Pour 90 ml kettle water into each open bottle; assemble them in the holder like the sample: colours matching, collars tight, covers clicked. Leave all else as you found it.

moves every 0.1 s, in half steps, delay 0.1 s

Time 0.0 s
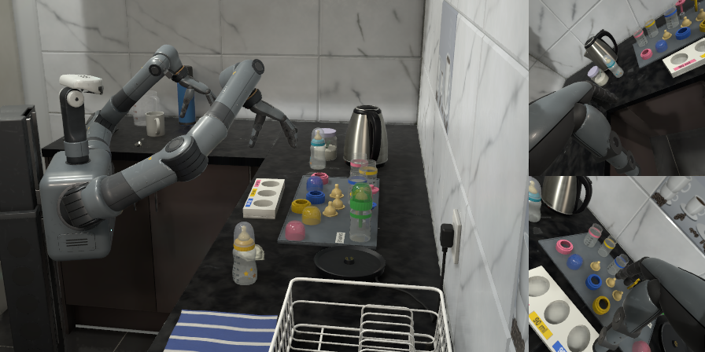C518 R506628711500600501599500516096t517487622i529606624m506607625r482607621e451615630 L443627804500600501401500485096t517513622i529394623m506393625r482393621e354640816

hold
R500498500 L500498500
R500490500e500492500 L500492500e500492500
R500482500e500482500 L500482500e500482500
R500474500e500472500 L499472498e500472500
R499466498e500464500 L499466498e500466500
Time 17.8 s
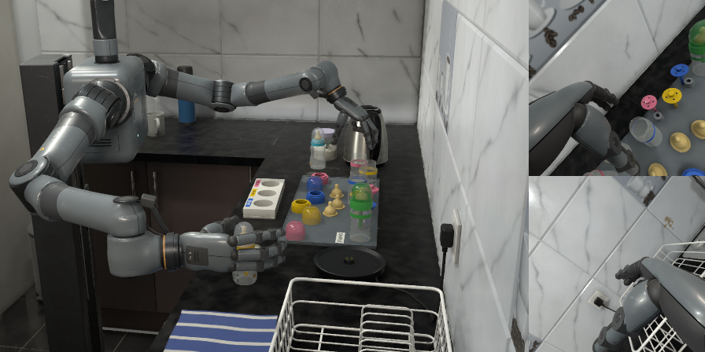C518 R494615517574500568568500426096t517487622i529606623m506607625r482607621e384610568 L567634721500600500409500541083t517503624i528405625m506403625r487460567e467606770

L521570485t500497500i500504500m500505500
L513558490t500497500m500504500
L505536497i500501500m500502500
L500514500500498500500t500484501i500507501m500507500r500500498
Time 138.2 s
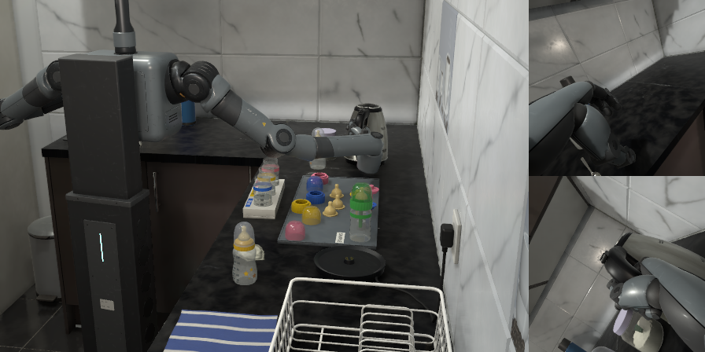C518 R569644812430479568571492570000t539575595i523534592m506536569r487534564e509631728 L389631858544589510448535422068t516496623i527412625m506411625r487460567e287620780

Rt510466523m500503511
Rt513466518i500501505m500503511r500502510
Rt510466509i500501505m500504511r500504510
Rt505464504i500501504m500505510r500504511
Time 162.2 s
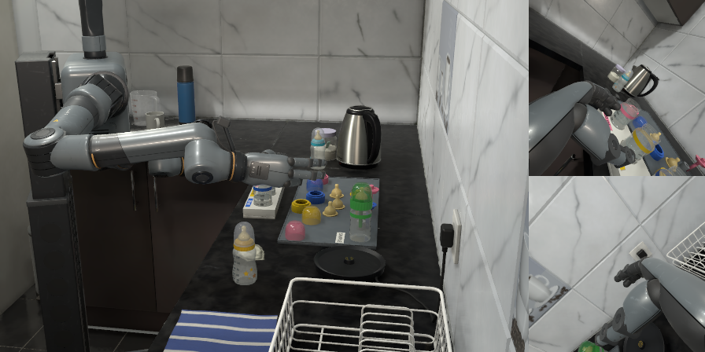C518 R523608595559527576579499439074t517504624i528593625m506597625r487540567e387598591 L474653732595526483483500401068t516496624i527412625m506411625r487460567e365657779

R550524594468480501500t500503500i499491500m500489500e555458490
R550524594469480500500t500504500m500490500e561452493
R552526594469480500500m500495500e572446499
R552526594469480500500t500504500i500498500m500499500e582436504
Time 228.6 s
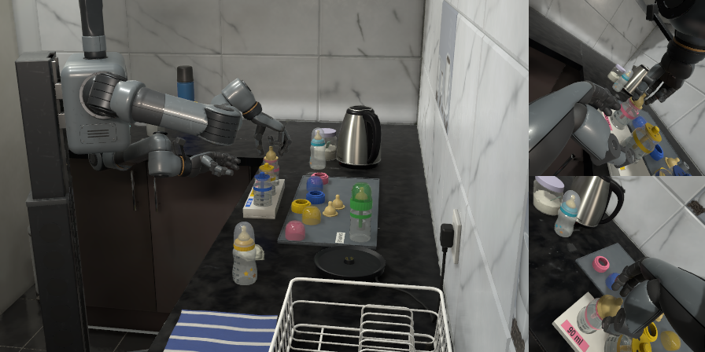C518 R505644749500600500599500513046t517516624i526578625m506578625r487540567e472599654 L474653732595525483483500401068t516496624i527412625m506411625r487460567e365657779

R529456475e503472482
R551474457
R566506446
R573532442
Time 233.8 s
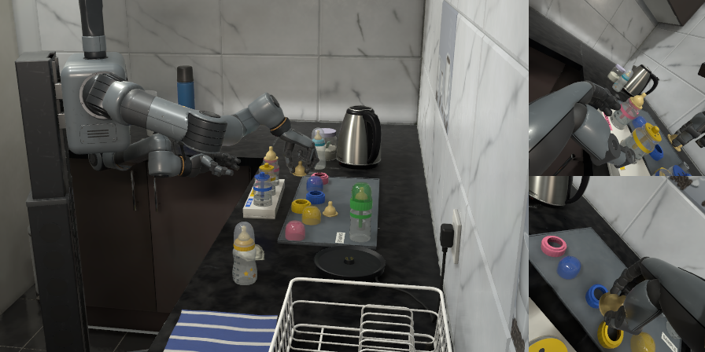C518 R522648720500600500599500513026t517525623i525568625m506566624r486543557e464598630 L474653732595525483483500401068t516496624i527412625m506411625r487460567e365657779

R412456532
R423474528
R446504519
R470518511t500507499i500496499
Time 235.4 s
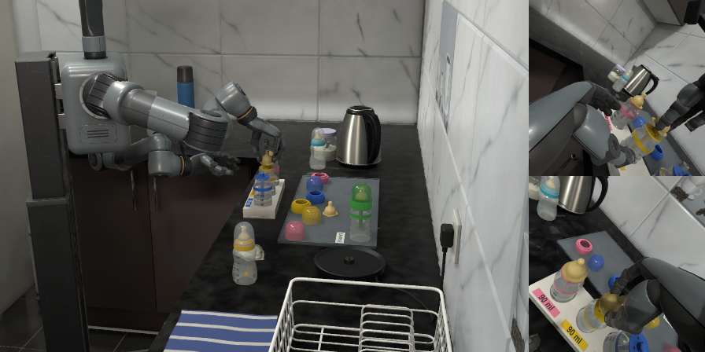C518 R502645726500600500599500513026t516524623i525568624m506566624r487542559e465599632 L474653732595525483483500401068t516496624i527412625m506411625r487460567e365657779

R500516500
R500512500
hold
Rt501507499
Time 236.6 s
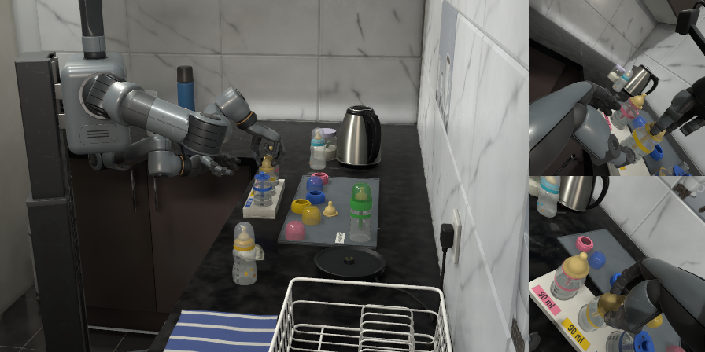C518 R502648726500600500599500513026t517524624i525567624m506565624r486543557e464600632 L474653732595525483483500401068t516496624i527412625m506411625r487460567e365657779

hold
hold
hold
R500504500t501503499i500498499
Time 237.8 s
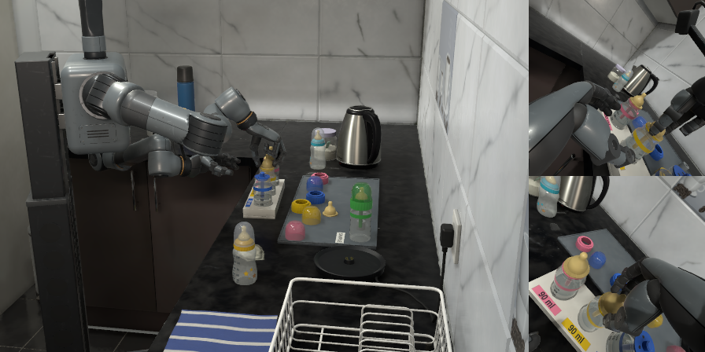C518 R502648726500600500599500513041t517517624i526575624m506573623r487541559e464600632 L474653732595525483483500401068t516496624i527412625m506411625r487460567e365657779

Rm500509501r500499505
Rm500502501r500500504
Rm500497500
R500490500m500495500
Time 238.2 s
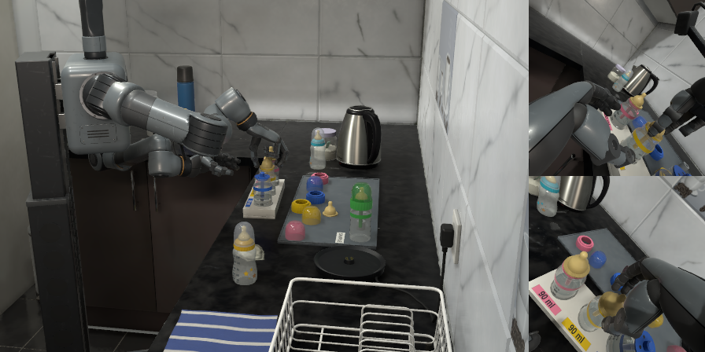C518 R502648726500600500599500513048t517515624i526578624m506582625r487540566e464600632 L474653732595525483483500401068t516496624i527412625m506411625r487460567e365657779

R500476500
R500460500
R500448500e506470499
R513442490
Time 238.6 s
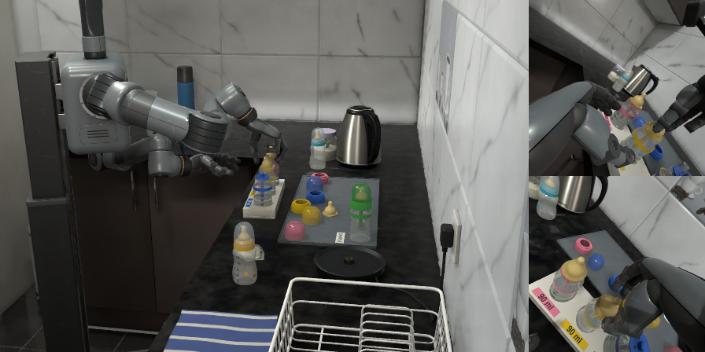C518 R502642726500600500599500513046t517515624i526578624m506578625r487540567e465597632 L474653732595525483483500401068t516496624i527412625m506411625r487460567e365657779

R532442476
R551474464
R564516454
R570544450
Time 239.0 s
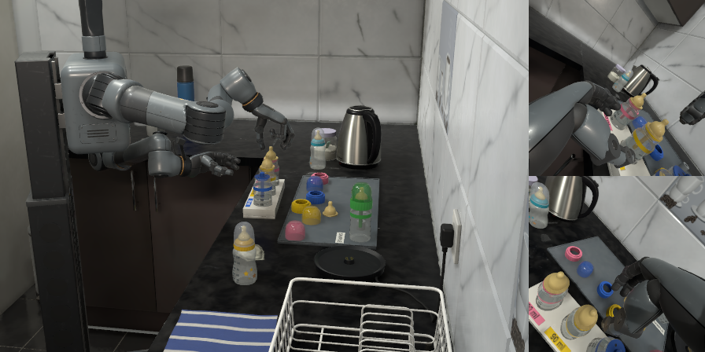C518 R510634721500600500599500513046t517515624i526578624m506578625r487540567e463593627 L474653732595525483483500401068t516496624i527412625m506411625r487460567e364657779

R570552450
R569552451
R567550452
R567550452e493508492
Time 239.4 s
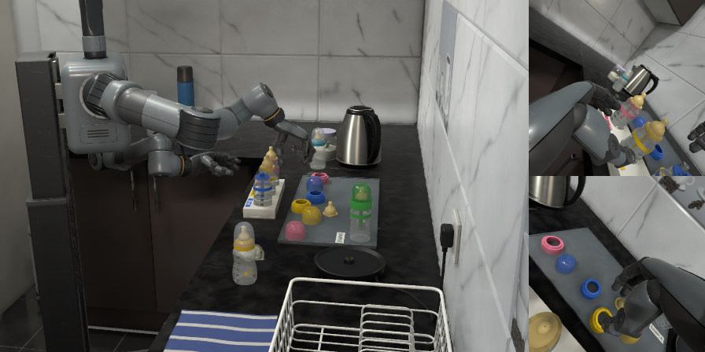C518 R525645710499600500599501513046t517515624i526578624m506578625r487540567e460596623 L474653732595525483483500401068t516496624i527412625m506411625r487460567e364657779

R569552451e496510498
R569552451e499512503
R567552452
R554546462501502497500
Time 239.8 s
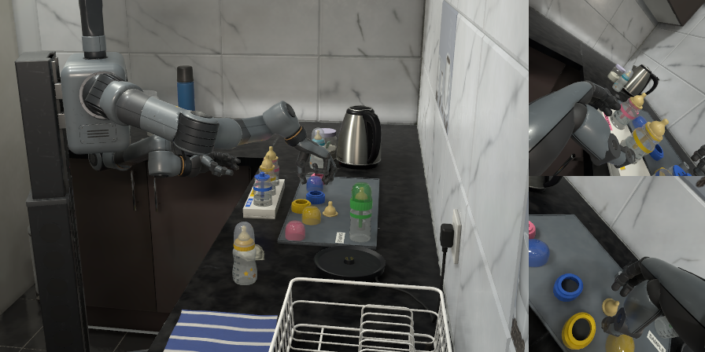C518 R540657699499600500599501513046t517515624i526578624m506578625r487540567e460598624 L474653732595525483483500401068t516496624i527412625m506411625r487460567e364657779

R537542476
R519526489
R505510497
hold
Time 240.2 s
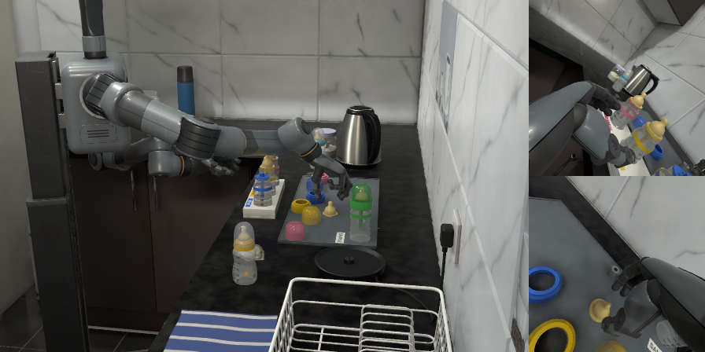C518 R547664694500600500599500512046t517515624i526578624m506578625r487540567e460601625 L474653732595525483483500401068t516496624i527412625m506411625r487460567e365657779

hold
R502518503t500501500i500499500m500499500
R505538504t500503500
R505546504t501507499i500497500m500497499r500500497
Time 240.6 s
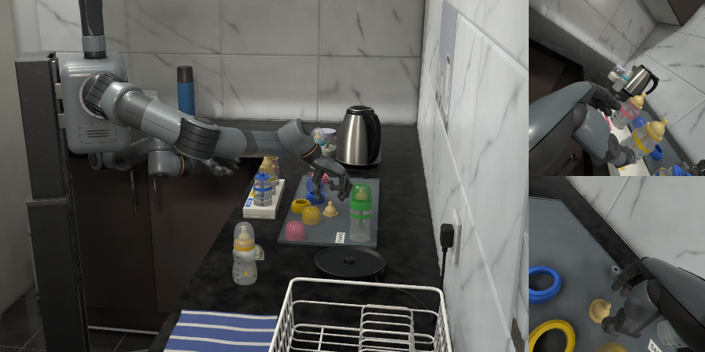C518 R547667694500600500599500512046t517516624i526577624m506578625r487540567e461603627 L474653731595525483483500401068t516496624i527412625m506411625r487460567e365657779

R502540503t500501500i500500501m500499500r500499500
R498530501t500498500i500501500r500500501
R499518498i500501500
hold
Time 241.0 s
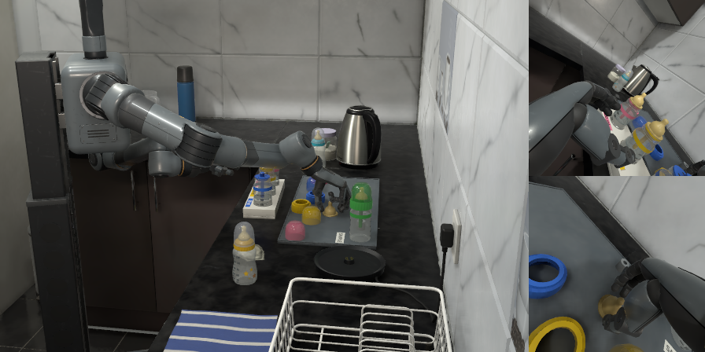C518 R547674695500600500599500512043t517517623i526577625m506577624r487540566e460606628 L474653732595525483483500401068t516496624i527412625m506411625r487460567e365657779

R500504500
hold
hold
Rt500503500i500497500m500497500
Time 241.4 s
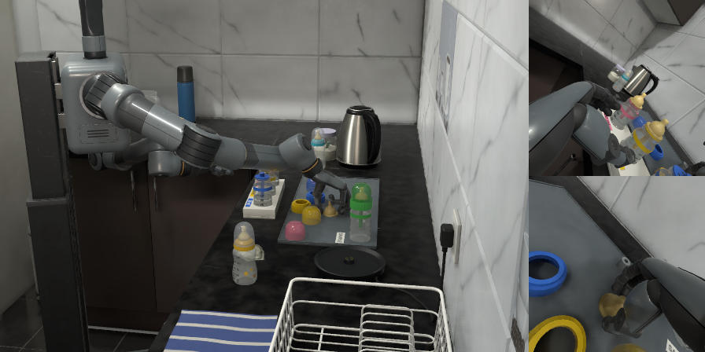C518 R548675695500600500599500512044t517516623i526577625m506577624r487540567e460607628 L474653732595525483483500401068t516496624i527412625m506411625r487460567e365657779

Rt500505500i500495500m500495500
Rt500505500i500495500m500495500
Rt500505500i500495500m500495500
Rt500504500i500495500m500495500
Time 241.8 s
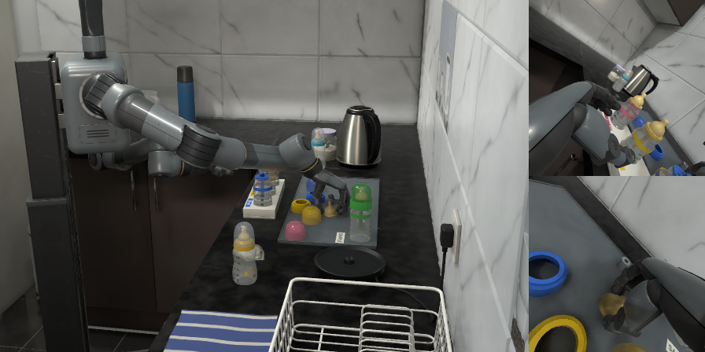C518 R547675695500600500599500512036t517520624i526572625m506572624r487540567e460607628 L474653732595525483483500401068t516496624i527412625m506411625r487460567e365657779

Rt500505500i500495500m500495500
Rt500502500i500495500m500495500
Rt501500500i499494500m500500499
Ri499494500m500501500
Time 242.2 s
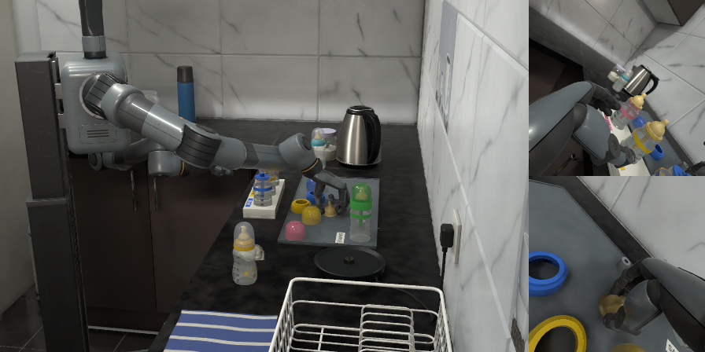C518 R548675695500600500599500512030t516521624i525567625m506568625r487540567e460607628 L474653732595525483483500401068t516496624i527412625m506411625r487460567e365657779

R498502501i500496500m500501500
Rt500507499i500498499m500497500r500500499
Rt500512498i500497498m500495498r500500497
R500502500
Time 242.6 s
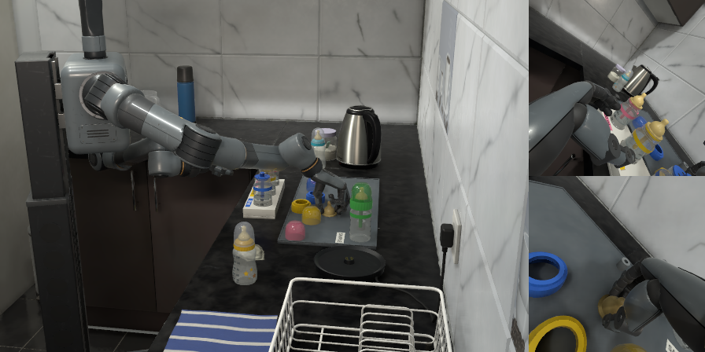C518 R547675695500600500599500512029t516521624i525565625m506567625r487540566e460607628 L474653732595525483483500401068t516496624i527412625m506411625r487460567e365657779

R500494500i500495499m500496499r500500497
R498482501t501510498r500500497
R488466503500502500500t502506499i500496499m500496499r500500497e499480487
R471454506500508500500r500500497e498474480
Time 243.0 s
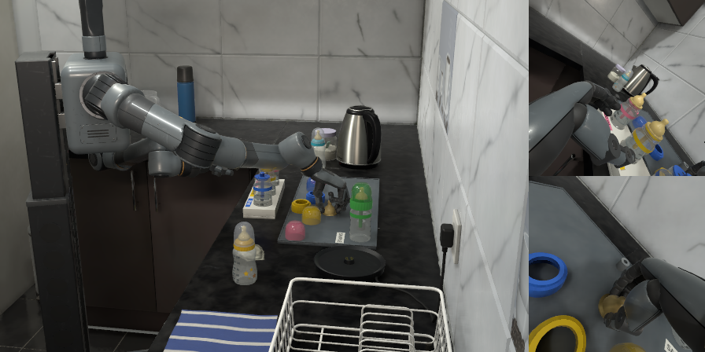C518 R546672695500600500599500511027t516522623i525565625m506567625r487540562e460605627 L474653732595525483483500401068t516496624i527412625m506411625r487460567e365657779

R448446510500512500500r500501498
R430440512500516500500t501507499r500501498
R422440514499520503500t501508499
R420440515499520503500t501509499i500495499m500496499r500501498
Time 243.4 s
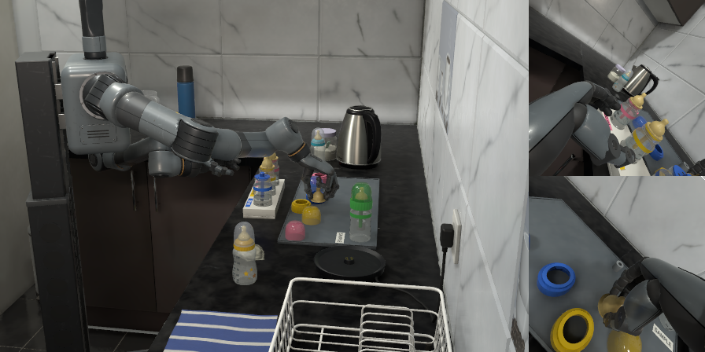C518 R535661697501600500600499502028t517522624i525565625m506567625r487541559e458600621 L474653732595525483483500401068t516496624i527412625m506411625r487460567e365657779

R422442517498520501500
R422442517498520501500r500501498e499478491
R422440517501520502500m500495498e501478495
R420442515499520503500
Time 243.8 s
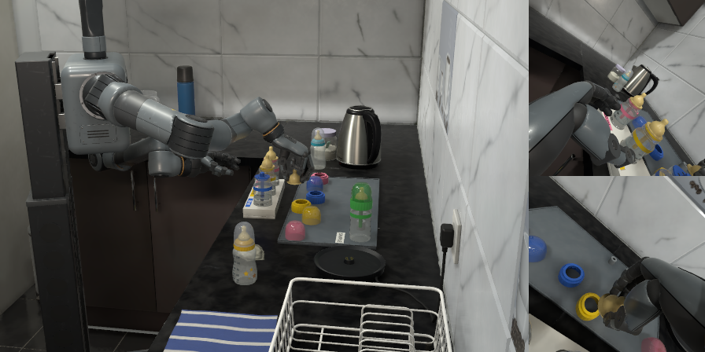C518 R516646701501600501599499485027t517522624i525565625m506567625r486543557e457596619 L474653732595525483483500401068t516496624i527412625m506411625r487460567e365657779

R416452516499520503500
R419466516498520501500
R444500513498514501500
R472526508
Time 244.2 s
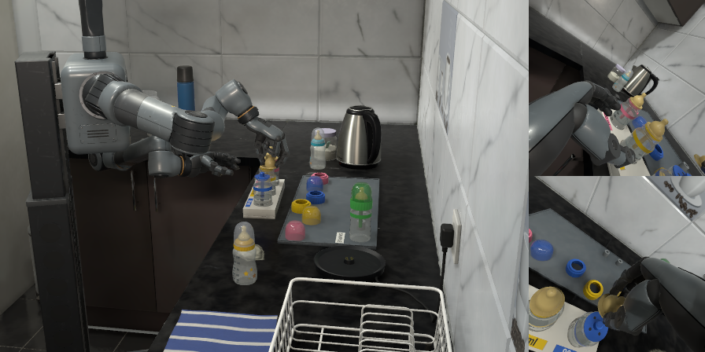C518 R500640704501600500596499472027t517522624i525565625m506567625r486543557e459597621 L474653732595525483483500401068t516496624i527412625m506411625r487460567e365657779

R490526503499502503500t500508498m500496498
Rt500507499i500496499r500500501
R500502500
Rm500496499r500499502
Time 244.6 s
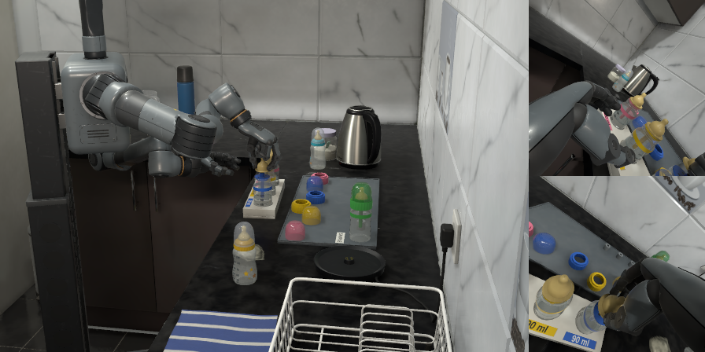C518 R499643704500600500596500471028t516522624i525565625m506567625r486543557e459599622 L474653731595525483483500401068t516496624i527412625m506411625r487460567e365657779

R500502500t501507499
R498512497
R495522496
R496522498
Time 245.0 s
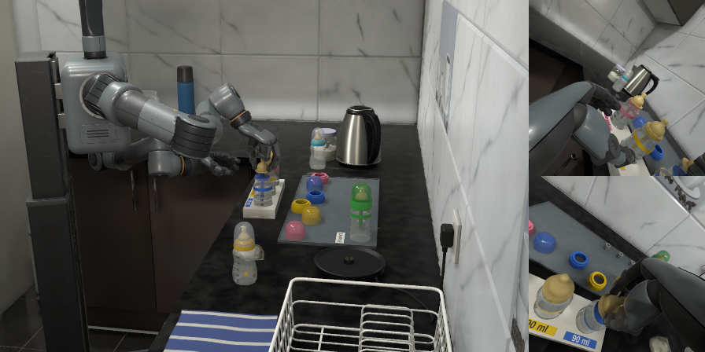C518 R499645704500600500596500471028t516522624i525565625m506567625r487542559e458600621 L474653732595525483483500401068t516496624i527412625m506411625r487460567e365657779

R500514500
hold
hold
hold
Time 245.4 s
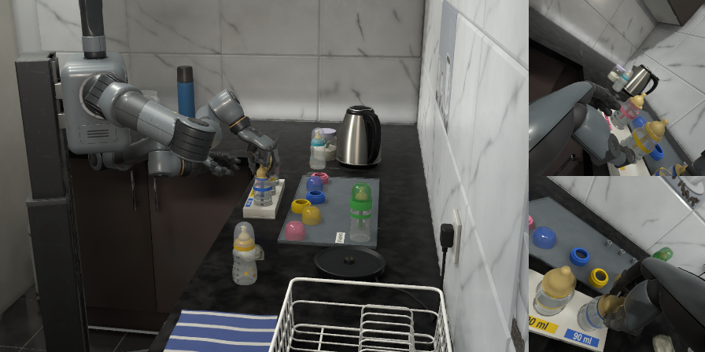C518 R499648704500600500596500471028t516522624i525565625m506567625r487542559e458601621 L474653732595525483483500401068t516496624i527412625m506411625r487460567e365657779

Rt501505499i500498500m500497499 Lt500498500i500502500m500502500
Rt500502500i500499500m500499500 Lt501495500
Rt500499500i500501500m500501500 Lt500498500i500501500
Rt500498500
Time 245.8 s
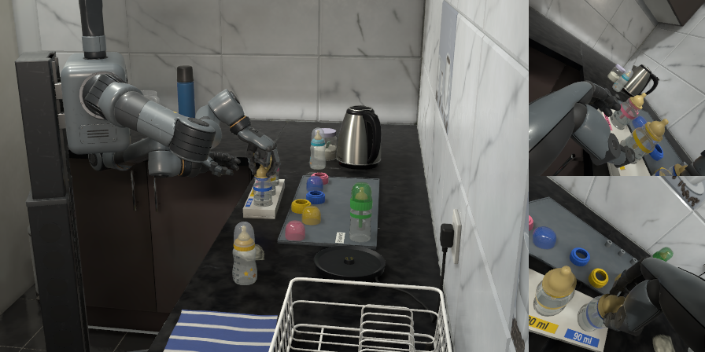C518 R499648704500600500596500471028t516521624i525566625m506567625r487542559e458601621 L474653732595525483483500401064t517493624i527413625m506412625r487460567e365657779

Rt500498500i500502500m500503500 Lt500501500
Rt500497500i500502500m500503500
Rt500495500i501507500m500507500r500500501
Rt500491500i501513500m500511500r500499504
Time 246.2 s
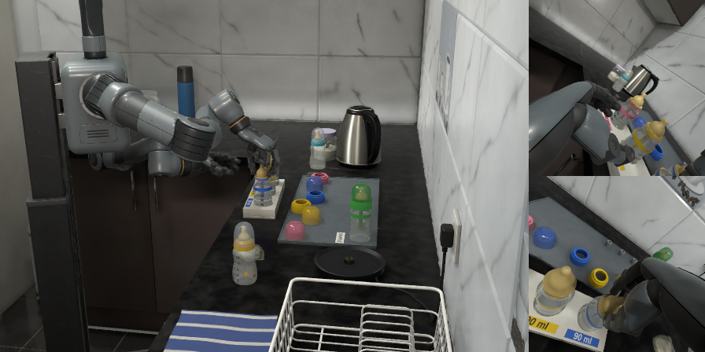C518 R499648704500600500596500471034t516518624i525568625m506570625r487542559e458601621 L474653732595525483483500401064t517493624i527413625m506413625r487460567e365657779

Rt501487500i502516500m500515500r500499505
Rt501485500i502517500m500516500r500499505
Rt500491500r500500504
Rt500497499r500500503
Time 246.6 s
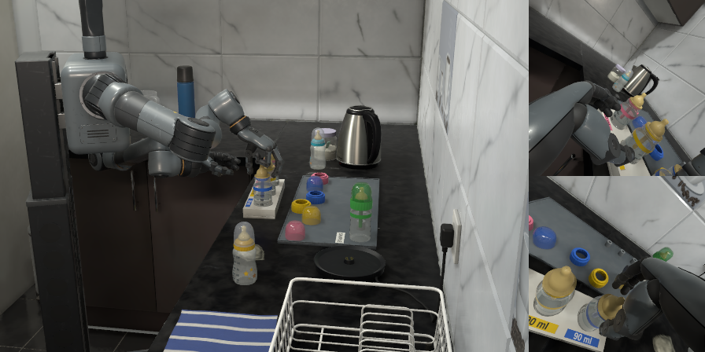C518 R499648704500600500596500471068t517503624i527588625m506588625r487540564e458601621 L474653732595525483483500401064t517493624i527413625m506413625r487460567e365657779

R500498500 L501500502
R500488500 L509504511
R500472500 L518510522
R501454502e507476500 L526516536
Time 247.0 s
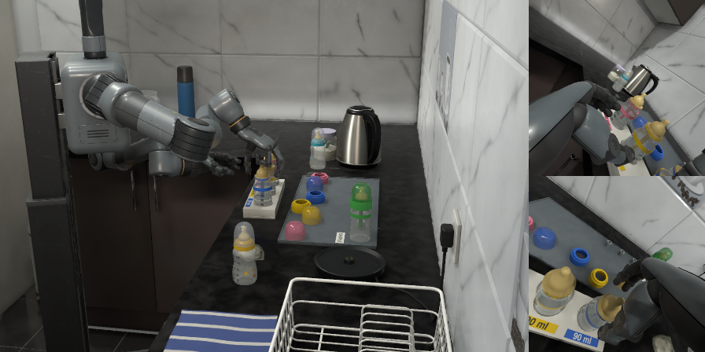C518 R499646704500600500596500471072t517503623i528591625m506591625r487541567e458600621 L475653733595525483483500401064t517494624i527413625m506413625r487460567e365657780

R508442509500496500500e511468503 L530518542
R525444534500484500500 L533518548
R542456558500472500500 L535518547
R554482575500466500500 L535520547
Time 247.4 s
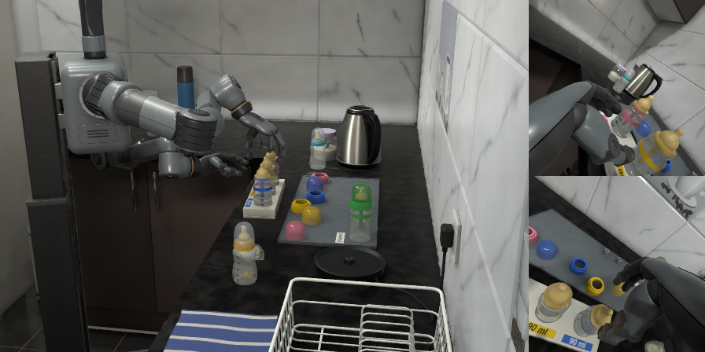C518 R502634709500600500598500479072t517503623i528591625m506591625r487541567e462595626 L482657742595525483483500401064t517494624i527413625m506413625r487460567e367656785

R559504579500464500500 L533520543
R561514582501462497500 L526516536501500502500
R560516580501460497500 L518510526
R560518580502460499500e521500555 L508504514
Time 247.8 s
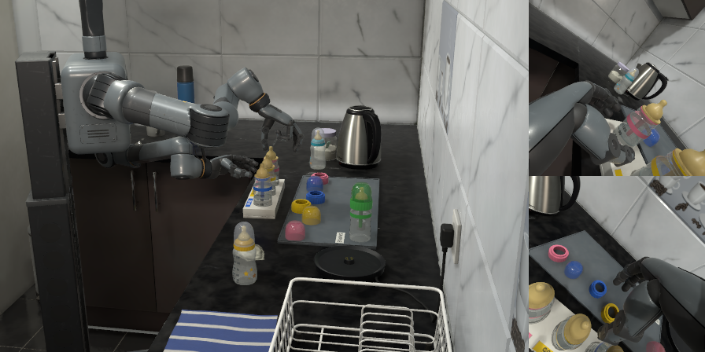C518 R515635726499600499600501506072t517503623i528591625m506591625r487541567e468596638 L488661751595525483483500402064t517494624i527413625m506413625r487460567e369656789

R560518580502462499500e520496556 L502500503
R560516580503462498500 L500500500
R560518580502462499500
R561518582501462497500
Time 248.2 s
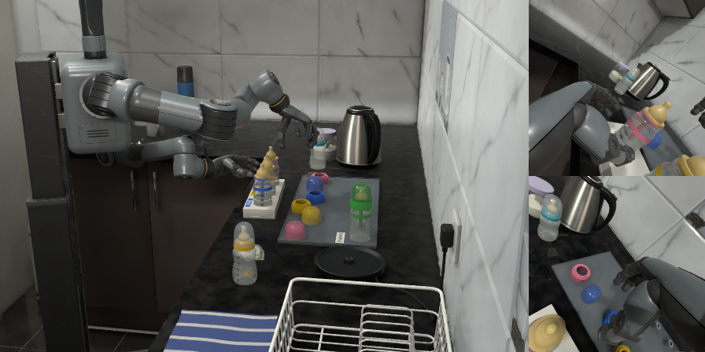C518 R528639743499600500594501534072t517503623i528591625m506591625r487541567e472595652 L489661752595526483483500401064t517494624i527413625m506413625r487460567e369656789

R561520582502462496500
R560528580502462496500
R558542573501464497500
R541570552502474499500
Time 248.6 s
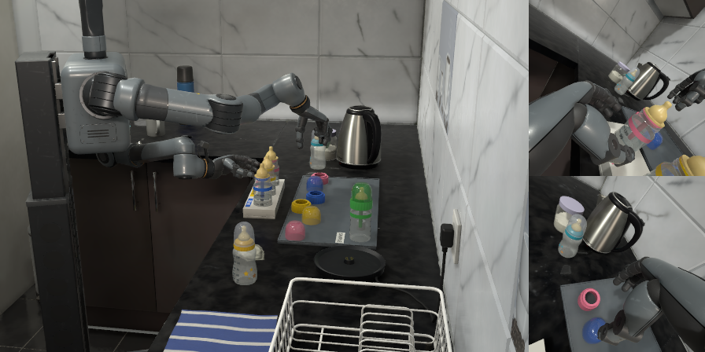C518 R541644761499600499580501559072t517503623i528591625m506591625r487541567e473595672 L489661752595526483483500401064t517494624i527413625m506413625r487460567e369656789

R523590530502486499500
R511586510
R504566500
R501536497
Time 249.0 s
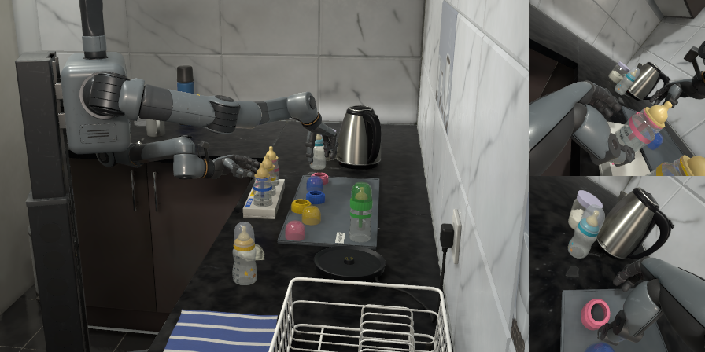C518 R545661766499600499574501567072t517503623i528591625m506591625r487541567e469602682 L489661752595526483483500401064t517494624i527413625m506413625r487460567e369656789

hold
R500502500
hold
R500504500 L503500501
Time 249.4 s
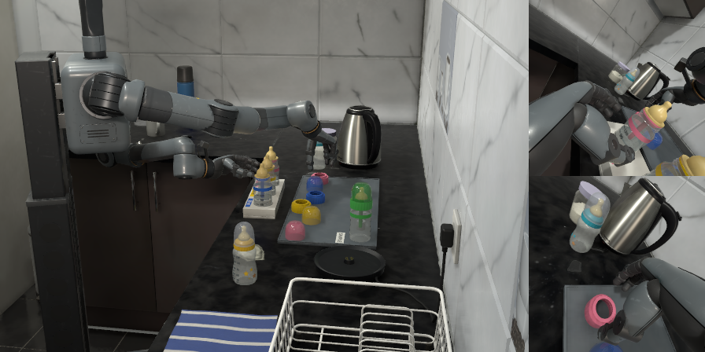C518 R545664766499600500574501567072t517503623i528591625m506591625r487541567e469603683 L489661752595526483483500401064t517494624i527413625m506413625r487460567e369656789

R501520502 L513498502
R499538503 L523496500
R498546504e490512515 L534502498
R500542500 L541510494
